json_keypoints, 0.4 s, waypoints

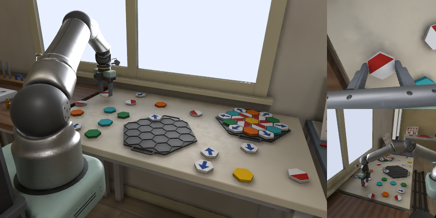R 673 280 888, 0 0 -100, -18 -98 0, 53. Base. Camera -302 -412 1295, 86 33 -39, 37 -93 3
{"arm": {"points": [672.7, 279.9, 1008.1, 679.6, 315.7, 888.1, 666.8, 243.9, 888.1]}, "base": [0.0, 0.0, 0.000]}

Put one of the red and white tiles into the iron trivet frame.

{"arm": {"points": [612.5, 150.7, 1033.5, 616.0, 183.0, 913.5, 607.9, 118.6, 913.5]}}
